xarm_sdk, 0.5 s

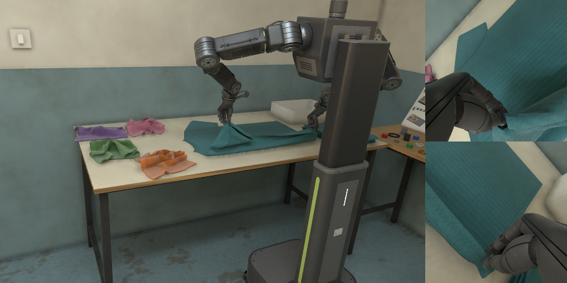R 323 -240 75, -29 0 -96, 95 8 -29, 1, tips 13 32 106, 19 44 106, 5 47 106, -11 38 102, -23 40 92. L 384 255 135, -29 0 -96, -95 10 29, 0, tips 11 -36 104, 18 -43 106, 5 -45 106, -10 -38 103, -23 -40 92. Base. Camera -1038 1078 658, 83 -43 -36, -44 -90 6
right.set_servo_cartesian([323.3, -239.7, 74.9, -163.3, -1.1, 94.2])
right.set_gripper_position(5)
right.move_thumb(13.2, 32.1, 105.8)
right.move_index(18.9, 43.8, 106.0)
right.move_middle(5.0, 46.6, 106.4)
right.move_ring(-10.7, 38.2, 102.3)
right.move_little(-23.4, 39.7, 91.9)
left.set_servo_cartesian([384.1, 255.3, 135.5, 163.0, -1.7, -95.6])
left.set_gripper_position(0)
left.move_thumb(10.8, -36.0, 104.5)
left.move_index(18.0, -42.7, 105.7)
left.move_middle(4.9, -44.7, 106.0)
left.move_ring(-10.5, -38.3, 102.6)
left.move_little(-23.2, -39.7, 91.7)
base.move(0.0, 0.0, 0.0)

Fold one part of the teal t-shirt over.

right.set_servo_cartesian([342.3, -240.7, 58.2, -157.7, -0.7, 91.8])
right.set_gripper_position(0)
right.move_thumb(17.7, 69.4, 85.0)
right.move_index(14.9, 22.7, 96.2)
right.move_middle(4.3, 34.7, 100.3)
right.move_ring(-10.5, 38.6, 101.7)
right.move_little(-23.4, 40.5, 91.9)
left.set_servo_cartesian([449.3, 251.8, 91.3, 157.6, -0.6, -92.2])
left.set_gripper_position(6)
left.move_thumb(16.9, -69.0, 85.5)
left.move_index(15.6, -22.0, 94.9)
left.move_middle(4.3, -33.9, 100.6)
left.move_ring(-10.4, -39.1, 102.5)
left.move_little(-23.1, -39.6, 91.7)
base.move(0.0, -0.1, 0.0)
